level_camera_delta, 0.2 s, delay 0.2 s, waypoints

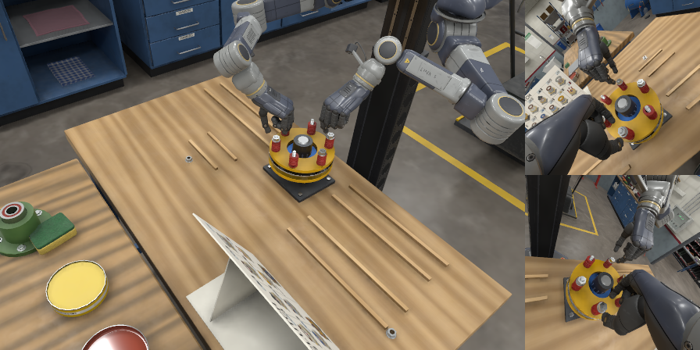R 65 714 912, 1 100 0, 100 -1 -8, 17, tips 15 24 124, 15 69 125, 6 43 74, -10 40 66, -22 39 60. L 219 714 932, 0 100 0, 88 0 47, 17, tips 15 -24 124, 15 -70 126, 6 -43 74, -10 -40 66, -21 -39 60. Base. Camera 896, 3 70 72, 100 -4 0

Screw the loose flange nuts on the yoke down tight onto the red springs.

R500525501501501500501t500499500i500500500m500500500r500500499l500500500 L500525500500501500499t500500500i500501499m500500499l500499499 B500500500
